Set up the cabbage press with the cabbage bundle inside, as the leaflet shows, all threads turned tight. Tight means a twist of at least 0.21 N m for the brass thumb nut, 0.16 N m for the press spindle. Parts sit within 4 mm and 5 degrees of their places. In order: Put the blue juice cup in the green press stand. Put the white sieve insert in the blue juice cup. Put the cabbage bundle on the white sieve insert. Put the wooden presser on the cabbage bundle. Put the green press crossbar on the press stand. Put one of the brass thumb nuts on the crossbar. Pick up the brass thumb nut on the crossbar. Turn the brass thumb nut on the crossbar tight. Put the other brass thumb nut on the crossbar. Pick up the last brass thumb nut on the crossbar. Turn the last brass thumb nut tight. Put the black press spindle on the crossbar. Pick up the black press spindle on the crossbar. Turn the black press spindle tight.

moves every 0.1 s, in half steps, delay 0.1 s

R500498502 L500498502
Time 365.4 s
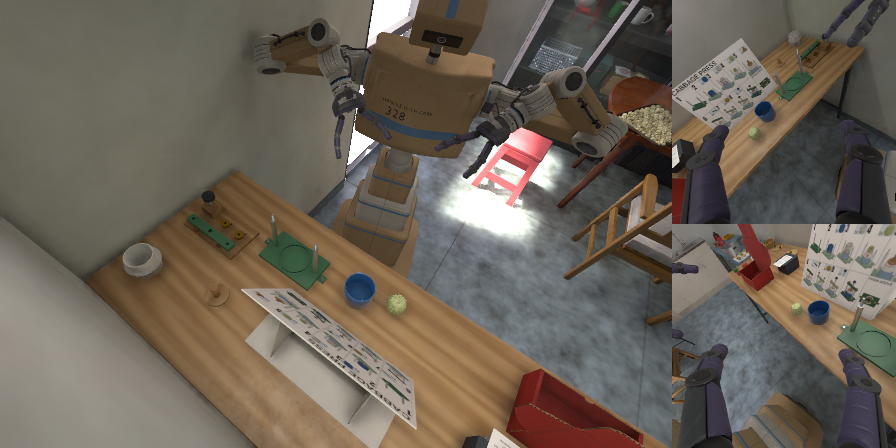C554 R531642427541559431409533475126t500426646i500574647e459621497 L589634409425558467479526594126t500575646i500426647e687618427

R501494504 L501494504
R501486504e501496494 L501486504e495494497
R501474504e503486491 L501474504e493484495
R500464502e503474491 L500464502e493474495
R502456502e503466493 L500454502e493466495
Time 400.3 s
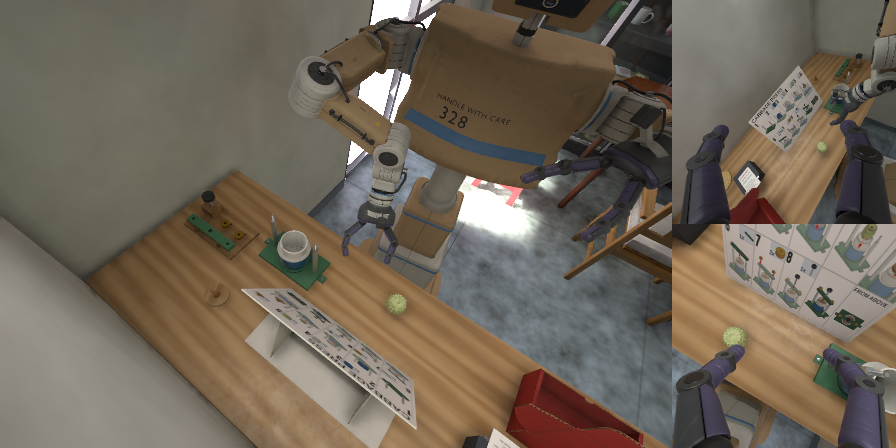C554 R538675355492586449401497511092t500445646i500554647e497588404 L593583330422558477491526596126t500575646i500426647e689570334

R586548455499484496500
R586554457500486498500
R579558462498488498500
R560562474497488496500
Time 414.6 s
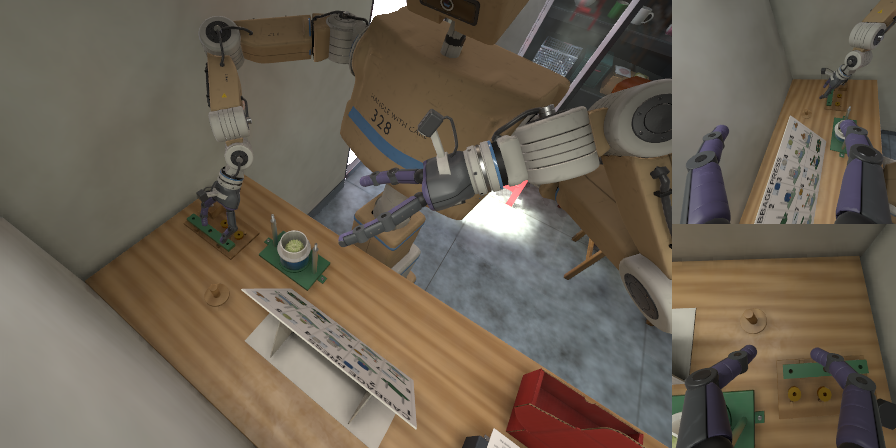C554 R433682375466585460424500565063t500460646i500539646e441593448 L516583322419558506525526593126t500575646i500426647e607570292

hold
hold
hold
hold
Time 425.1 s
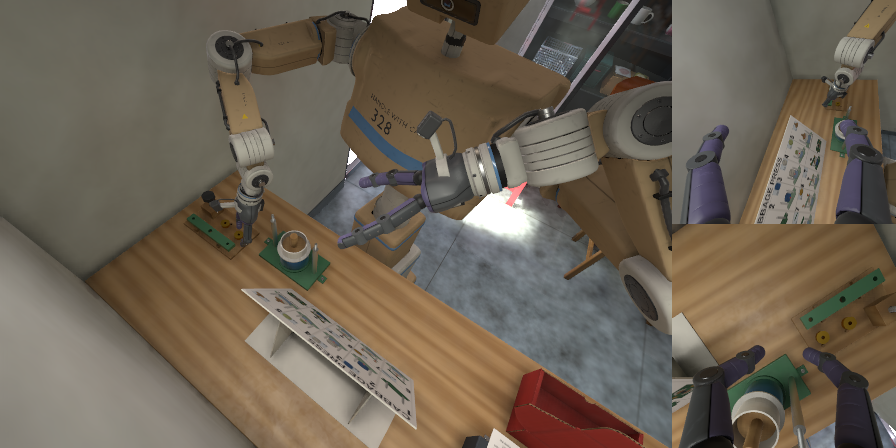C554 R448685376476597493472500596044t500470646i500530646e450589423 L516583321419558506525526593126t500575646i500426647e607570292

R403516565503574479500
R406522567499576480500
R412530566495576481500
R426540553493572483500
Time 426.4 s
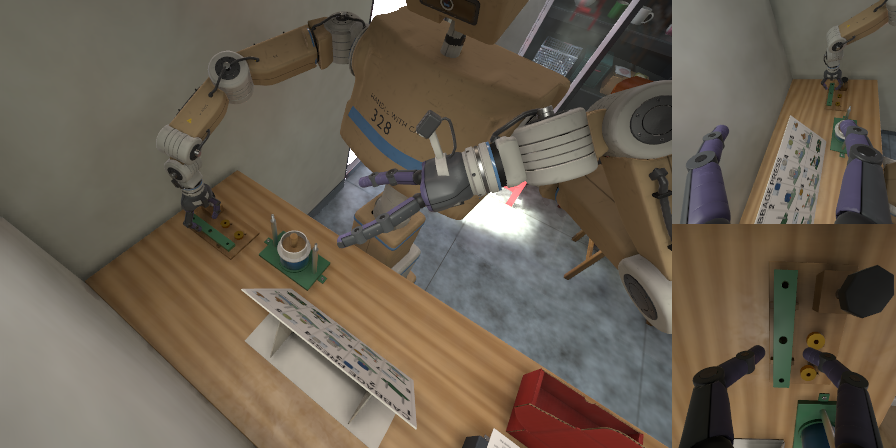C554 R418701395500600500557500582044t500470646i500530646e447604433 L516583322419558506525526593126t500575646i500426647e607570292

hold
R507496503
hold
hold
hold
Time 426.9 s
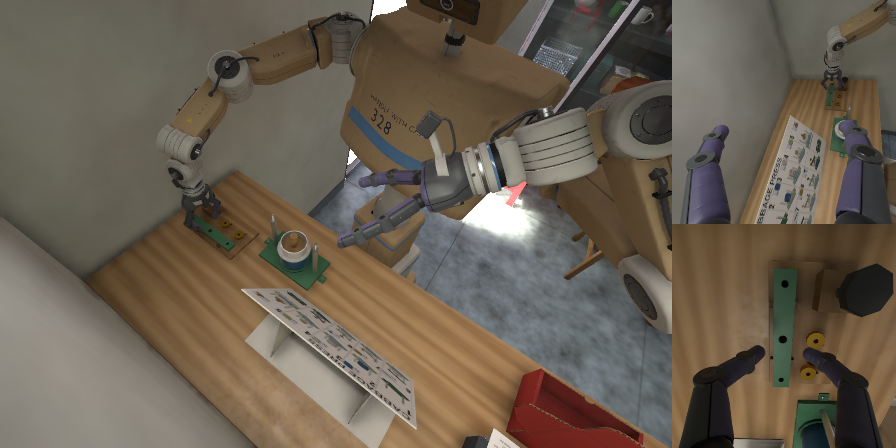C554 R418701395500600500557500582044t500470646i500530646e447604433 L516583322419558506525526593126t500575646i500426647e607570292

R504514501
R504532501
R504542501
R504542501
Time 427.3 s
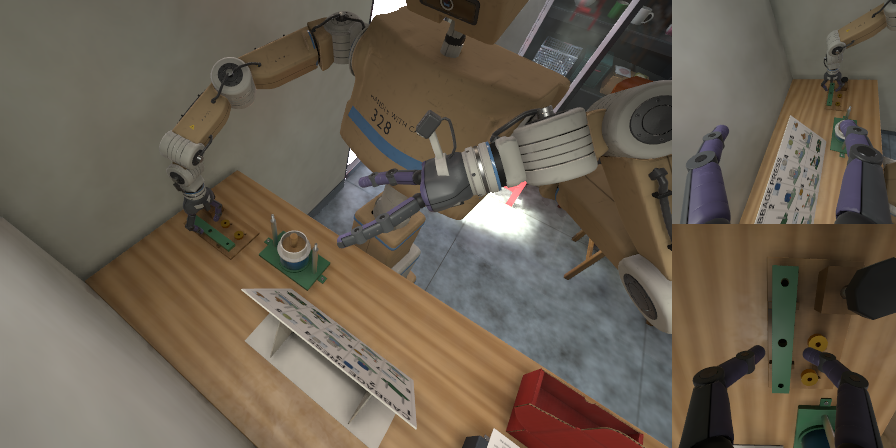C554 R418706395501600500557500582044t500470646i500530646e449606431 L516583322419558506525526593126t500575646i500426647e607570292

R504536501
R503526504
R503512504
hold
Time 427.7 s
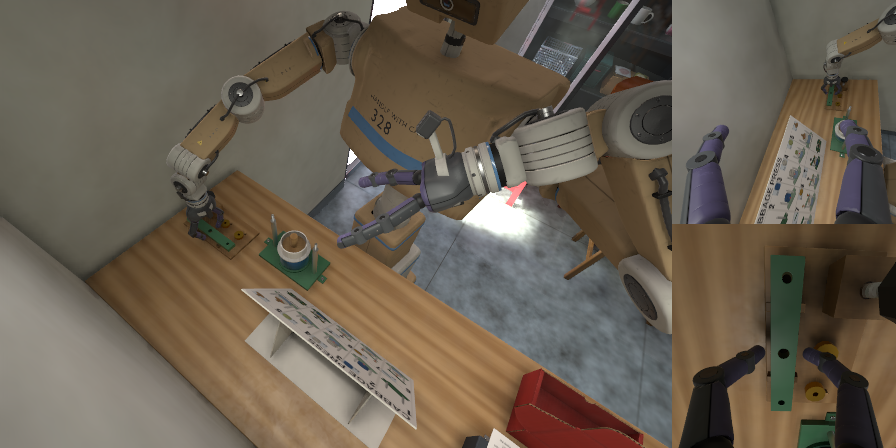C554 R418713395501600500557500582044t500470646i500530646e454613426 L516583321419558506525526593126t500575646i500426647e607570292

hold
hold
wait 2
R505494505
hold
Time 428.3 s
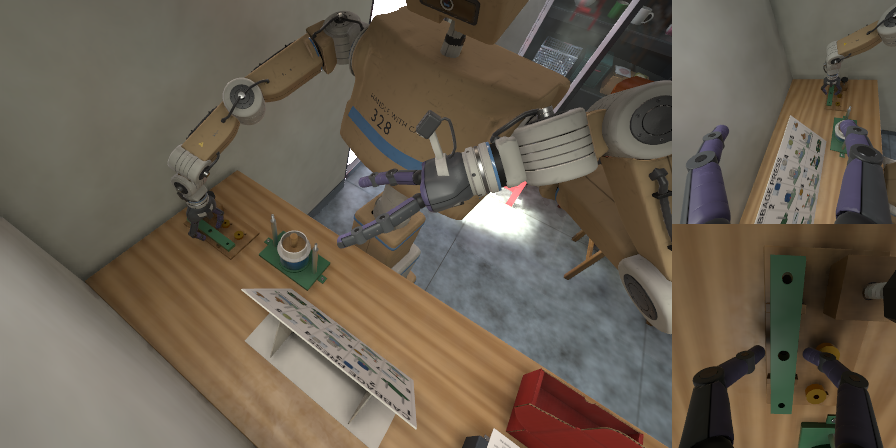C554 R418714395500600500557500582044t500470646i500530646e455614425 L516583321419558506525526593126t500575646i500426647e607570292

hold
hold
Rt500511500i500489500
hold
Rt500511500i500489500
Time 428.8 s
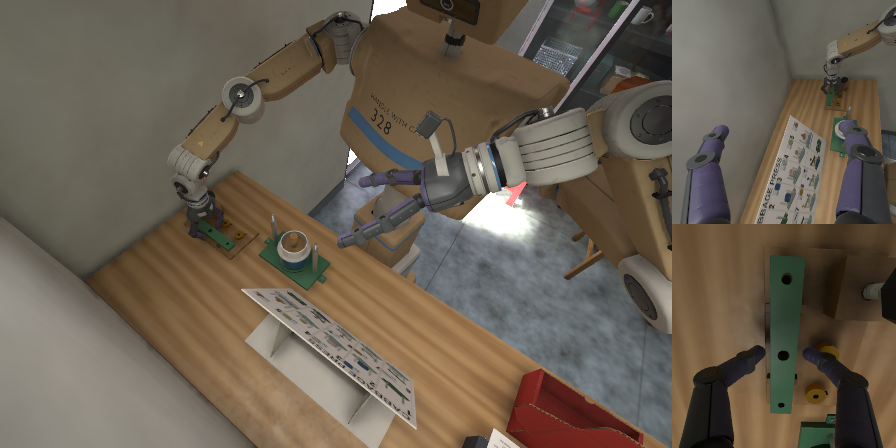C554 R418714395500600500557500582040t500472646i500528646e454614426 L516583321419558506525526593126t500575646i500426647e607570292

Rt500501499i500497499
Rt500510496i500484494
Rt500520491i500470485
Rt500524489i500465482
Ri500467482
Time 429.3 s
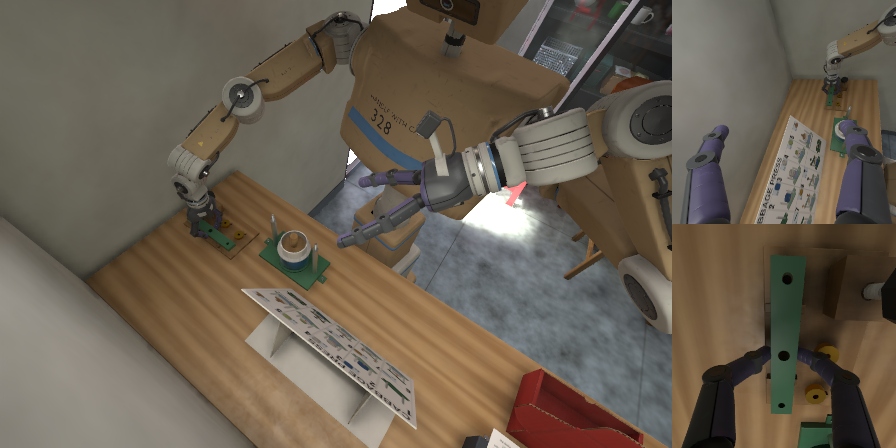C554 R418714395500600500557500582024t500479645i500520646e455614426 L516583321419558506525526593126t500575646i500426647e607570292

Rt500526489i500465482
Rt500525489
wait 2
R507464503
R511430502
R522404498502502502500
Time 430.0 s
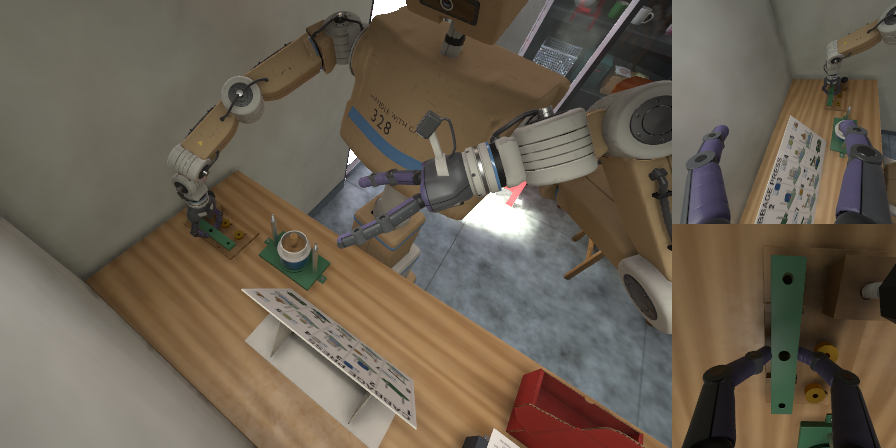C554 R418712395500600500557500582023t500480645i500520646e453612427 L516583321419558506525526593126t500575646i500426647e607570292

R537394492506504501500e473428521
R551392487509506503500e484428503
R559394486512506502500e500426486
R566400485512506502500e508422472
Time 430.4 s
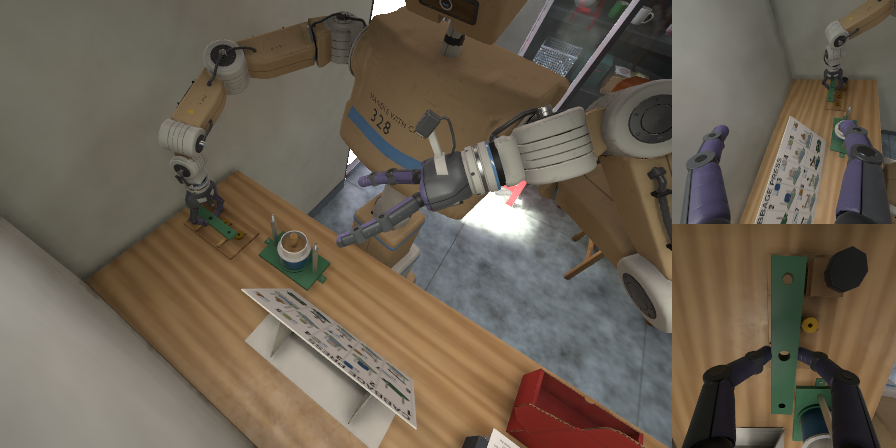C554 R424692393498600503559499580023t500480645i500520646e445597435 L515583322419558506525526593126t500575646i500426647e607570292

R575404485514508502500e516418463
R581410488514508502500e527414457
R588416491512508502500e535414456
R596426494511506502500e540420459
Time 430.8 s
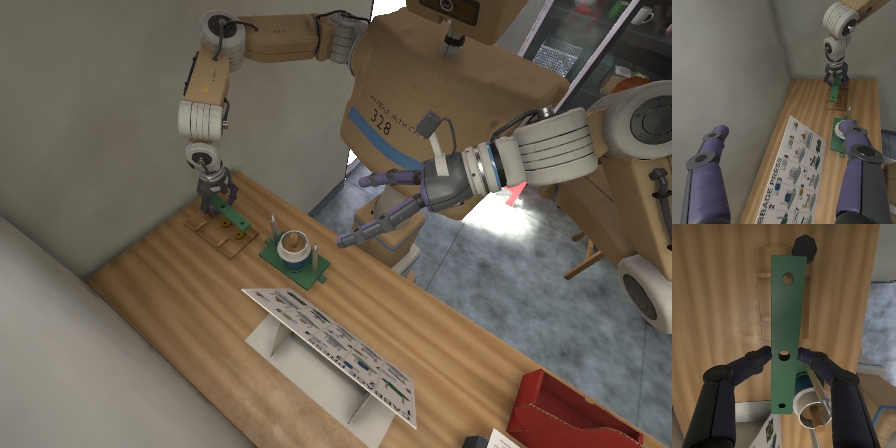C554 R439673389496599511563494577023t500480645i500520646e447580430 L516583321419558506525526593126t500575646i500426647e607570292

R603438497508504501500e542430462
R609458500e535452470
R616476501500500498500
R616504501491494495500
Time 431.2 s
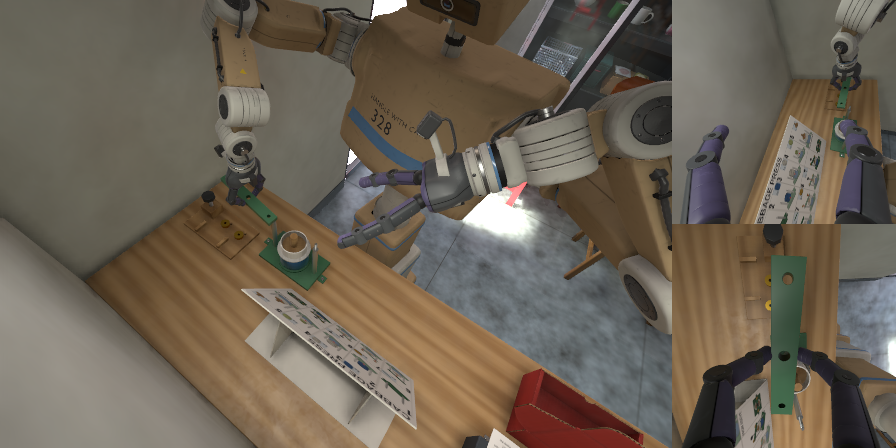C554 R459660388494599516565492575023t500480645i500520646e454566424 L516583321419558506525526593126t500575646i500426647e607570292

R609528500485490492500
R591544499482490491500
R572546496482490491500
R556534495487492492500
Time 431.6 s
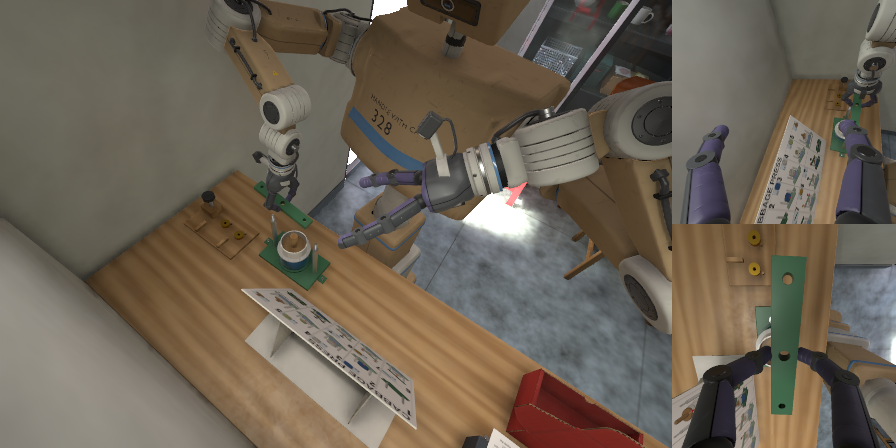C554 R480665387497600507561497579023t500480645i500520646e456569420 L516583321419558506525526593126t500575646i500426647e607570292

R540516495491496495500
R522504498
hold
R501496504
